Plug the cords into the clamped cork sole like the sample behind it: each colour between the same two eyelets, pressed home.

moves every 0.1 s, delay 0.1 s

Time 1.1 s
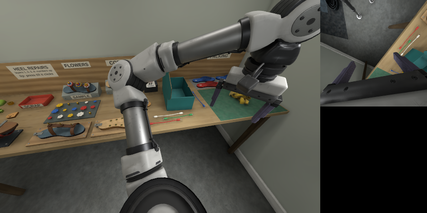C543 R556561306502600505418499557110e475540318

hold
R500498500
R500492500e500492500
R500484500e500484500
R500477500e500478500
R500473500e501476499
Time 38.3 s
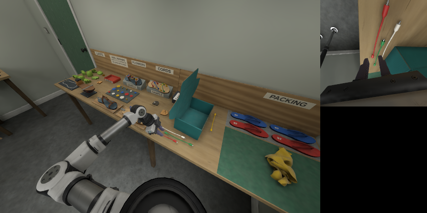C543 R504647342560580499514490598027e418604269

R544502488489499476500e519543497
R536501492494500485500e515527501
R524503495497500493500e509515502
R511506497
R503506499
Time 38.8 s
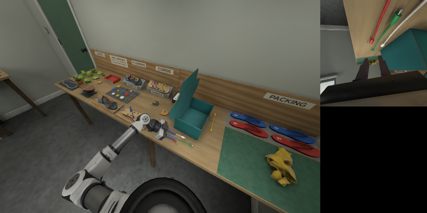C543 R522649337581558490512500599027e426623268

hold
hold
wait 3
R502511502
R503522504500499501500
R504529503500498501500
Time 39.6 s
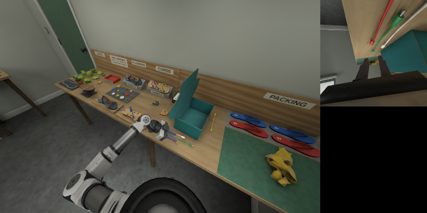C543 R523652338581558491512500599027e426624268

R502529503
R501522501500499500500
R500513501
R500505500
R500502500
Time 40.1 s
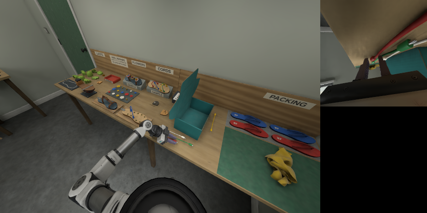C543 R524664339581559492510500600027e429629267

hold
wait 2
R500502500500500500473
hold
hold
R500502500499500501500
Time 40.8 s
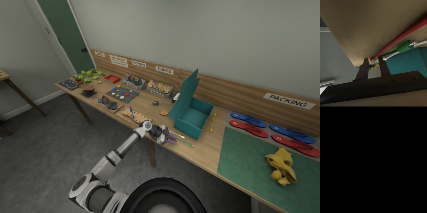C543 R524664339581558492510499600027e429629267

hold
hold
R499497499
R497487499
R491476499501500501500
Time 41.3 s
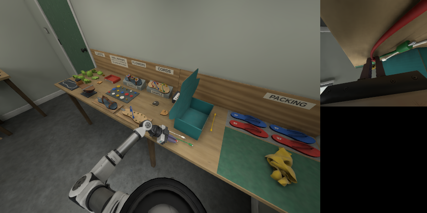C543 R524664339581558492510500600011e429629267

R482469497503500501500
R474462496506499503500
R469454495510498504500e482478479
R467449496513497506500e482475477
R466447500514496508500e483473479
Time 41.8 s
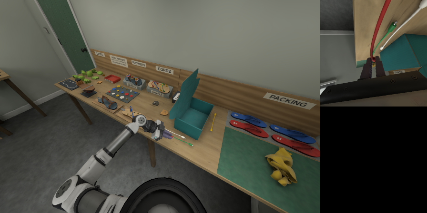C543 R514646337578562499508492599011e422620261

R465449506513495508500e485471484
R462451513511493507500
R460456521508490505500
R460461529505486503500
R461468535502483501500
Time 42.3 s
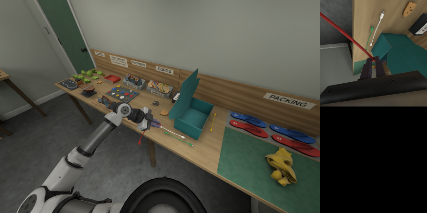C543 R495620341568570521500472596011e414605253

R462474539501481501500
R462479543502481503500
R462483546504482504500
R463487548506485508500
R464491548508489514500
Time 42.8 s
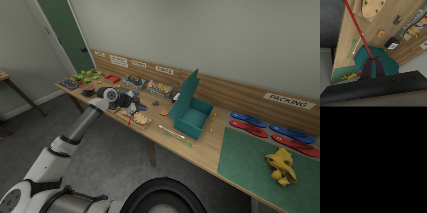C543 R474607361555571543471468590011e412594257

R466494548508492520500
R467498548508494524500
R468503546506496528500
R470508542503498531500
R474515535498500534500
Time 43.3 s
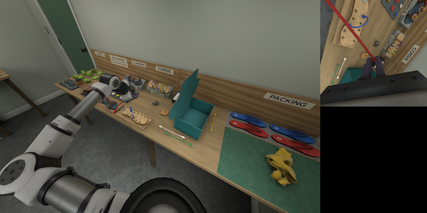C543 R456604385522578558475447581011e414579269

R479522527492501536500
R484528520485501535500
R488532513478498532500
R491537507474495528500
R495542502473493525500
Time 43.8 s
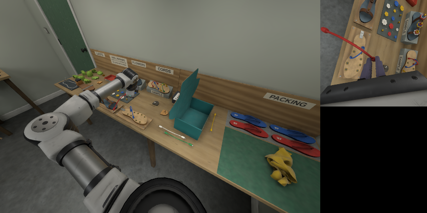C543 R446616399474587542504458591011e427563292

R497548499475493522500
R499554498478494518500
R499554498485496512500
R499548498492498506500
R499535498
